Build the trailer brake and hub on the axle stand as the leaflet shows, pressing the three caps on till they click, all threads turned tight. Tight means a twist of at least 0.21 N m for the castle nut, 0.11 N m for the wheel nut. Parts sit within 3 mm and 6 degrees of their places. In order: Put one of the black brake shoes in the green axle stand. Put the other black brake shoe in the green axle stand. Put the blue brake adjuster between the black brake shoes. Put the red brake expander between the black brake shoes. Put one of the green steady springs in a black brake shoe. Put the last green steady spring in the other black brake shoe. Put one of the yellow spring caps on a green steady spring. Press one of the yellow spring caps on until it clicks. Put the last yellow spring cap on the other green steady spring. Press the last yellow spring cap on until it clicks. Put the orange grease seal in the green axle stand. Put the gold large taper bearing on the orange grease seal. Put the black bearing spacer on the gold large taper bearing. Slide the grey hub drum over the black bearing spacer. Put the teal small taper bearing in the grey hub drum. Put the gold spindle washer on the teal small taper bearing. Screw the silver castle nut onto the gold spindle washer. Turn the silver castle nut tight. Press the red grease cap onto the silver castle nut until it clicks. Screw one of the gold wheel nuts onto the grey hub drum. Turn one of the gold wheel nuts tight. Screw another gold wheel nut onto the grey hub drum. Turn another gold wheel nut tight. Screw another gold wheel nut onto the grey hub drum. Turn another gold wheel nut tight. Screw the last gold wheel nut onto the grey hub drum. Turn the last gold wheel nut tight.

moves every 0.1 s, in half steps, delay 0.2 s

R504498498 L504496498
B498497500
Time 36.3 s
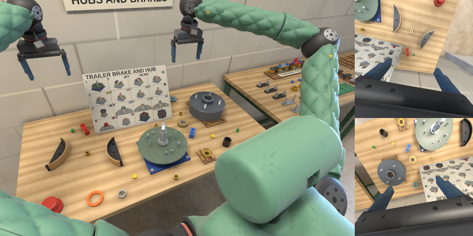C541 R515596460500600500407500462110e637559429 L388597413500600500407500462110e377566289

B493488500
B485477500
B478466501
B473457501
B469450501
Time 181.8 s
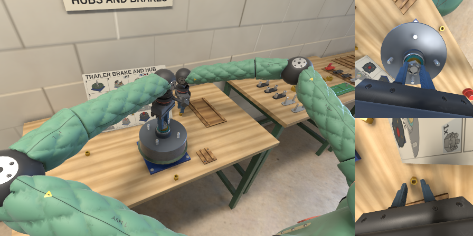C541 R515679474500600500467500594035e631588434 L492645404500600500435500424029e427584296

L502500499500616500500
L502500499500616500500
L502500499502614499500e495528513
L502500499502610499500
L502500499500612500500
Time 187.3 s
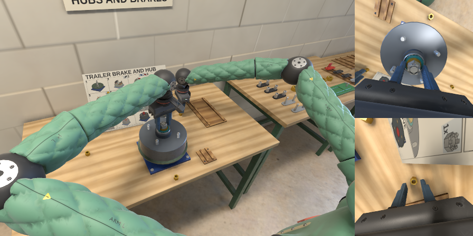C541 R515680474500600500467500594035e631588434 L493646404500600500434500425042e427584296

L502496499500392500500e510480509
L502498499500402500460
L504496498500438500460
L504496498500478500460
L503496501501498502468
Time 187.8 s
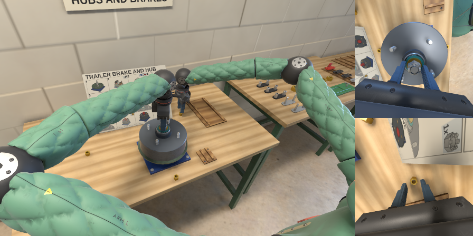C541 R515679474500600500467500594035e631588434 L492646404500600500513500401032e429579295

L503496501501508502500
L503496501500548500500e498512512
L503496501500592500500
L503496501502612499500e491530515
L503496501502616499500
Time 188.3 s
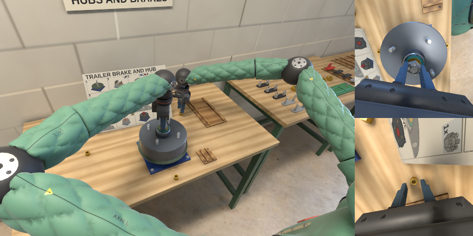C541 R515679474500600500467500594035e631588434 L492646404500600500483500402029e428581295

L503496501502614499500e493528514
L502496499502614499500
L503496501503614501500e496526515
L502496499502614499500
L502496499502614499500e495526513
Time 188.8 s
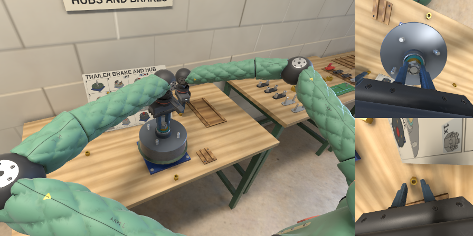C541 R515679474500600500467500594035e631588434 L492646404500600500407500464029e426587296

L502496499502614499500
L502496499502612499500e495526513
L502496499502614499500
L502496499502612499500e497524512
L502496499500612500500
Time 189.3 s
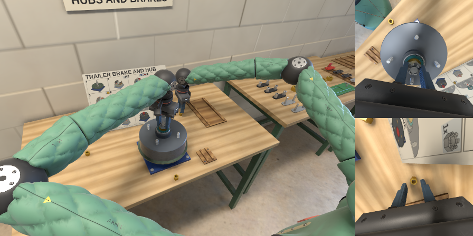C541 R515679474500600500467500594035e631588434 L493646404500600500421500561029e425592297

L502496499500614500500e497524512
L502496499500614500500
L502496499500610500500e497522512
L502496499500612500500
L502496499500614500500e498520512
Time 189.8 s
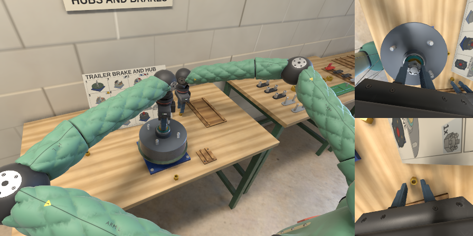C541 R515679474500600500467500594035e631588434 L493646404500600500511500599029e423597298

L500496500500614500500
L501496502500612500500e499520513
L501496502500612500500
L503496501500614500500e499518513
L503496501500608500500
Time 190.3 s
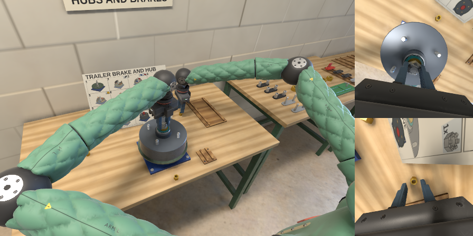C541 R515679474500600500467500594035e631588434 L493646403500600500590500543029e423602299

L503496501500570500500
L503496501500528500500
hold
hold
L502498499
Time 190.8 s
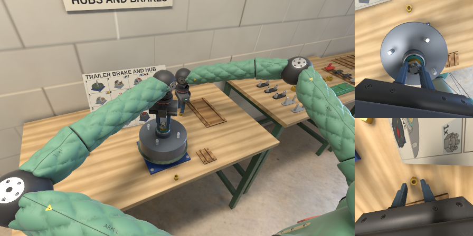C541 R515679474500600500467500594035e631588434 L492646403500600500600500491029e422604300

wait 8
L502496499500458500513
L503496501500416500500e503494507
L503496501500396500500
L502496499500388500500e505488507
L504496498500388500500
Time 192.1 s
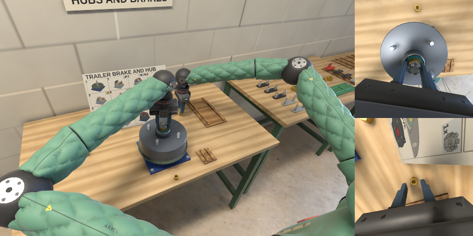C541 R515679474500600500467500594035e631588434 L492646404500600500596499529042e422603299

L504496498501388502500e505488507
L504496498498388501500
L502496499500388500500e504488505
L502496499500388500500
L504496498500390500500e507484506
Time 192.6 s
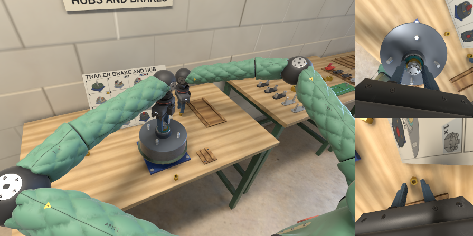C541 R515679474500600500467500594035e631588434 L492646404500600500524500597042e423598298

L504498498500388500500
L504496498500388500500e504488505
L502496499500390500500
L502496499500390500500e508482508
L502498499500388500500
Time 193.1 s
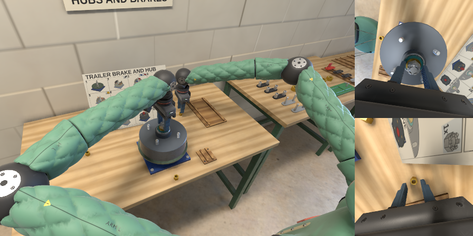C541 R515679474500600500467500594035e631588434 L493646404500600501430500572042e424594297

L504496498500390500500e507484506
L504496498500388500500
L504496498500388500500e508484508
L504496498500388500500
L502496499500388500500e508482508
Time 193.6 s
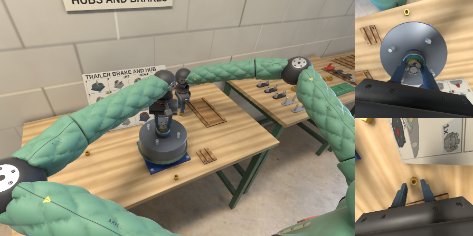C541 R515679474500600500467500594035e631588434 L492646404500600500402500478042e426588296

L502496499500386500500
L504496498500388500500e509480507
L504498498500388500500
L502496499500390500500e509482507
L502496499500392500500
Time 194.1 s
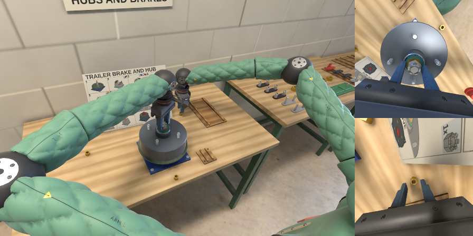C541 R515680474500600500467500594035e631588434 L493646404500600500467500405042e428582296

L504494498500402500460e509482507
L504498498500440500460
L502496499501476502460
L502498499500496500460
hold
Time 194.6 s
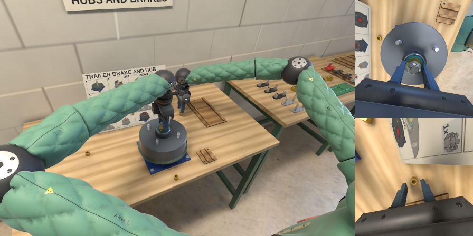C541 R515679474500600500467500594035e631588434 L492646404500600500542500409032e429578295

hold
hold
hold
L502498499500534500500
L502498499500570500500e495520513
L502498499500598500500
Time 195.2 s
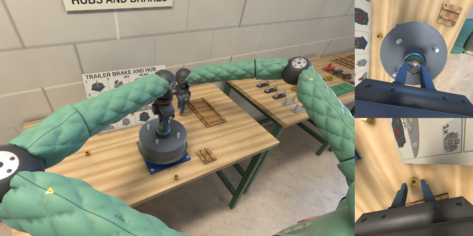C541 R515679474500600500467500594035e631588434 L492646404500600500536500407029e429579295

L503498501502610499500e491528515
L503498501502616499500
L503498501500616500500e494526516
L502498499500614500500
L503498501502614499500e493530514
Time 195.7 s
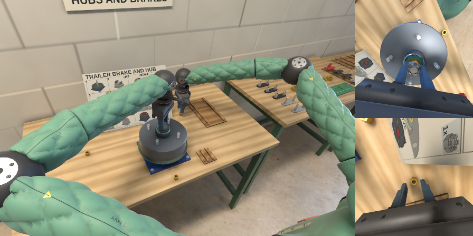C541 R515680474500600500467500594035e631588434 L492646404500600500437500423029e427584296

L502498499502616499500
L502498499502614499500e495526513
L503498501502612499500
L503498501502612499500e495528513
L503498501502614499500
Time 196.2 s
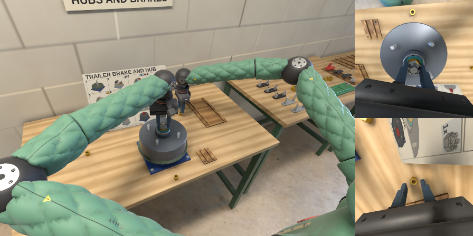C541 R515679474500600500467500594035e631588434 L492646404500600500400500504029e425590297

L503498501502614499500e497524512
L503498501502614499500
L502498499502612499500e496524511
L502498499502612499500
L502498499500614500500e497524512
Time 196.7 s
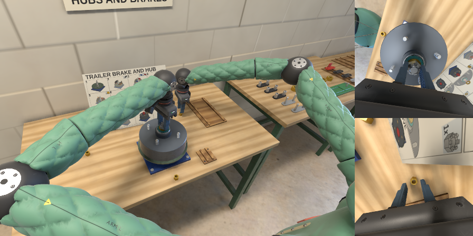C541 R515679474500600500467500594035e631588434 L492646404500600500451500587029e424595298

L503498501500616500500
L503498501500612500500e497524512
L503498501500614500500e498518512
L502498499500612500500
L502498499500614500500e498522512
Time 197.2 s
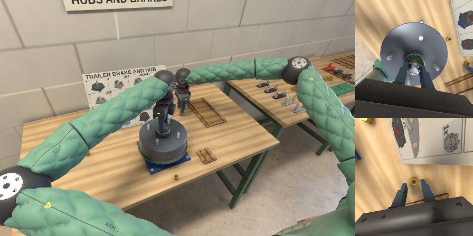C541 R515679474500600500467500594035e631588434 L492646404500600500549500587029e423600299

L502498499500614500500
L502498499500612500500e499522513
L502498499500610500500
L503498501500600500500e498520512
L503498501500588500500
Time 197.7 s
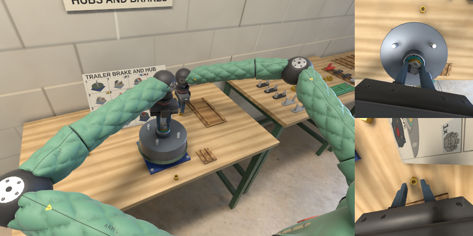C541 R515679474500600500467500594035e631588434 L492647404500600500600500504029e422604300

L503498501500554500500
L502498499500520500500
hold
hold
L502498499500458500513e502496506
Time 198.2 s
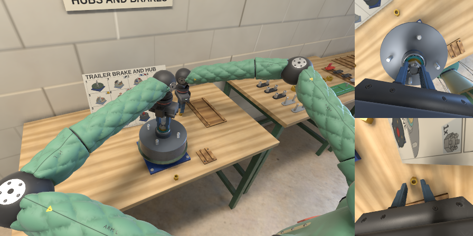C541 R515679474500600500467500594035e631588434 L492647404500600500593500463029e422606300

L502498499500416500500
L502498499500394500500e505488507
L502496499500392500500
L504494498500390500500e505488507
L504496498500390500500
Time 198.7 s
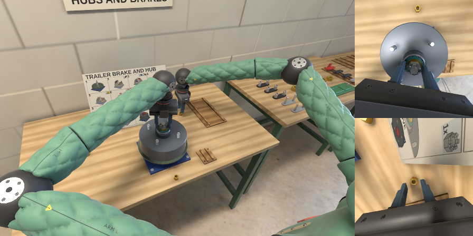C541 R515680474500600500467500594035e631588434 L492647404500600500595500531042e422603299

L504496498500390500500e505488507
L504496498500390500500
L504496498500388500500e504488505
L502498499498386501500
L502496499500388500500e508484508
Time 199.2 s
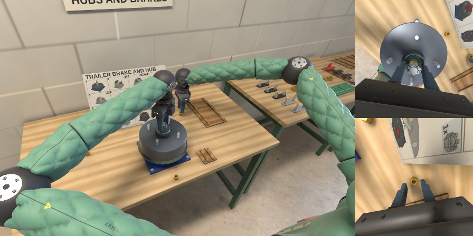C541 R515679474500600500467500594035e631588434 L492647404500600501524499597042e423599298

L502496499500390500500
L504496498500388500500e505488507
L504496498500388500500
L504496498500386500500e505488507
L502498499500386500500e507484506
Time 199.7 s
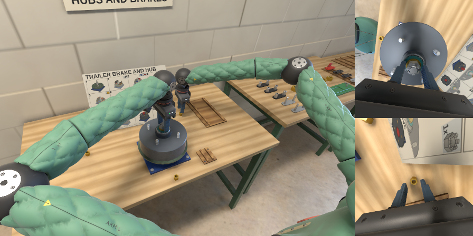C541 R515679474500600500467500594035e631588434 L493646404500600500430500572042e424595298

L502496499500388500500
L502496499500390500500e508484508
L504496498500390500500
L504496498500388500500e508484508
L504496498500388500500
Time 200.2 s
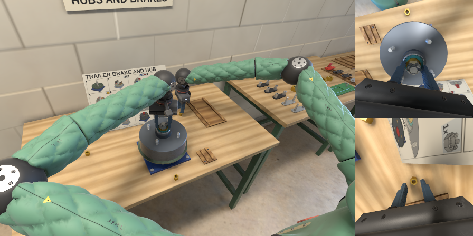C541 R515679474500600500467500594035e631588434 L492647404500600500403500477042e425589297

L502496499500388500500e508484508
L502498499500390500500
L504496498500388500500e509480507
L504496498500392500500
L504494498500400500460e509480507
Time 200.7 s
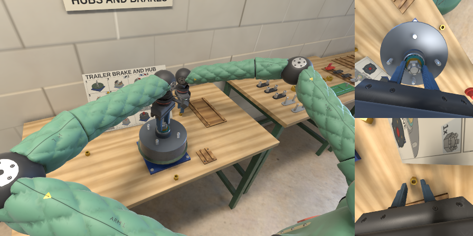C541 R515679474500600500467500594035e631588434 L492647404500600500467500405042e427584296

L502498499500440500460
L502496499500476500460
L502498499500496500468
L503498501501508502500
L503498501500546500500
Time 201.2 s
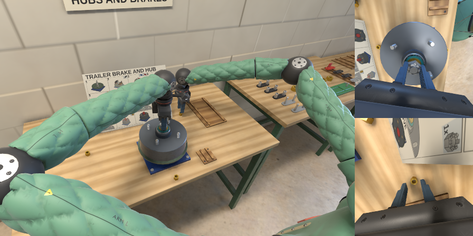C541 R515679474500600500467500594035e631588434 L492646404500600500515500401029e428580295

L503498501500588500500e493526514
L502498499502610499500
L502498499502614499500e493530514
L502498499500616500500
L503498501502614499500e495524513
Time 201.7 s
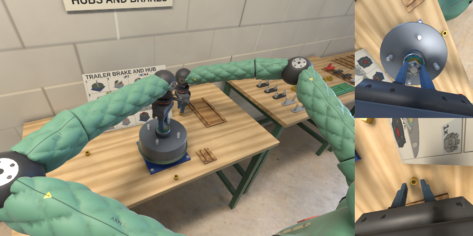C541 R515679474500600500467500594035e631588434 L492646404500600500446500416029e427585296

L503498501502614499500
L503498501502612499500e495526513
L502498499502616499500
L502498499502616499500e495528513
L502498499500612500500
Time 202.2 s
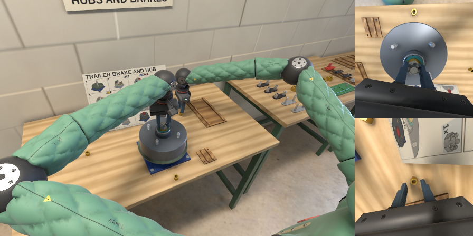C541 R515679474500600500467500594035e631588434 L492646404500600500401500513029e425590297

L503498501500612500500e495526513
L503498501502612499500
L502498499500614500500e497524512
L502498499500612500500
L502498499500612500500e498520512
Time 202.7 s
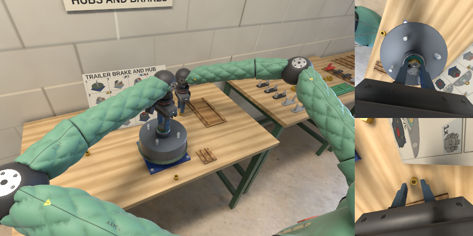C541 R515679474500600500467500594035e631588434 L493647404500600500450500587029e424596298

L502498499500614500500
L502498499500612500500e496524511
L502498499500616500500e496524511
L502498499500614500500e499520513
L503498501500612500500
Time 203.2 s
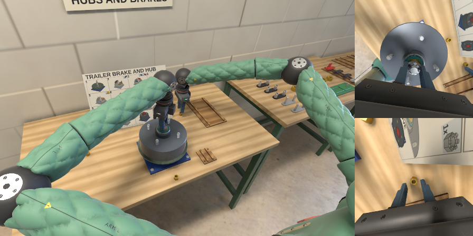C541 R515679474500600500467500594035e631588434 L493647404500600500548500588029e423600299

L503498501500610500500e499520513
L503498501500614500500
L502498499500608500500e498520510
L502498499500574500500
L502498499500532500500
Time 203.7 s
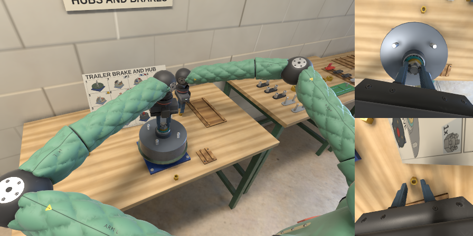C541 R515679474500600500467500594035e631588434 L492647404500600500600500506029e422604300

hold
hold
L503498501500460500513
L503498501500418500500e502494506
L503498501500394500500
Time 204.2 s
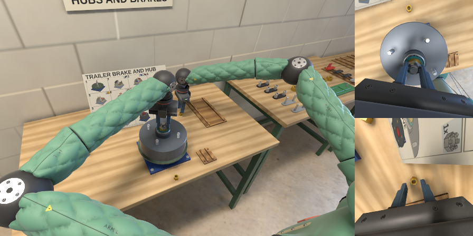C541 R515679474500600500467500594035e631588434 L492647404500600500600500502029e422605300

L502498499500390500500e505488507
L504496498500390500500
L504496498500390500500e504488505
L504496498500388500500
L504494498500388500500e504488505
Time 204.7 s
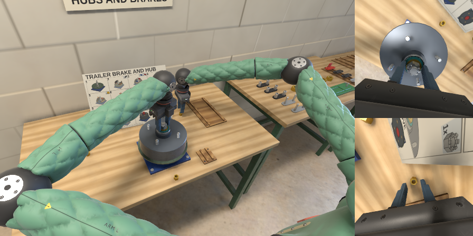C541 R515679474500600500467500594035e631588434 L492647404500600500553500585042e423601299

L504496498500390500500
L502496499500390500500e504488505
L502498499500388500500
L502496499500386500500e507484506
L504496498500390500500
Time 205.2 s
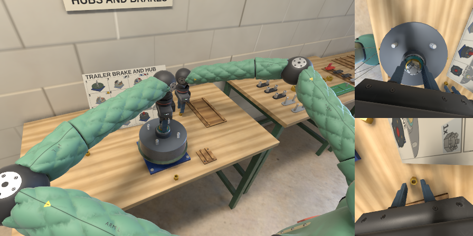C541 R515679474500600500467500594035e631588434 L492647404500600501455499589042e424596298

L504496498500388500500e508482508
L504498498500388500500
L502496499500390500500e505486507
L501496497500388500500
L502496499500386500500e507484506
